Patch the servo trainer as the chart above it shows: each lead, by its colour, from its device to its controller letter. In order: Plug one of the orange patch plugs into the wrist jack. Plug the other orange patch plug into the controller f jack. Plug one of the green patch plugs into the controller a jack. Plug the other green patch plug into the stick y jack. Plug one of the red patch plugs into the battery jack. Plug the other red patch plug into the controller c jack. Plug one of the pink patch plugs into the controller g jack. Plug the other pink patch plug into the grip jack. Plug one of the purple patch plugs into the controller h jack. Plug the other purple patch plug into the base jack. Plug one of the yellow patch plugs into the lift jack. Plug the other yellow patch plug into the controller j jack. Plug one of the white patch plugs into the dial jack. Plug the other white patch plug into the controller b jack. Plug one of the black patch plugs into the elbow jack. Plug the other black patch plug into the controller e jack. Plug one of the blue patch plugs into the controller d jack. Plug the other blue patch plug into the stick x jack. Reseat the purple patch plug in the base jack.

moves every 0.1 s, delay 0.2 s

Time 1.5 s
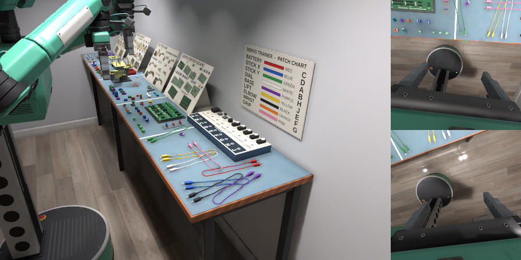C527 R425562473500600500533500406110e387549401 L428561559500600500532500405110e391543636

R498491501e500490499 L498491501
Re500496500
hold
hold
hold
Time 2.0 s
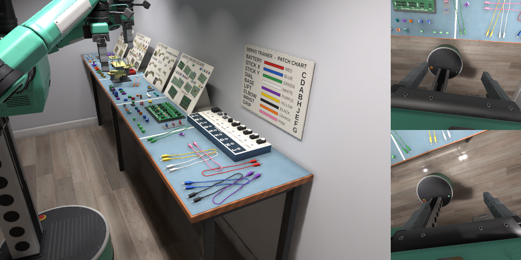C527 R425558473500600500533500406110e386544401 L428557559499600500532500405110e391538636

hold
L498499501 B504500502
B514499507
B527498513
B538498519
B546498523
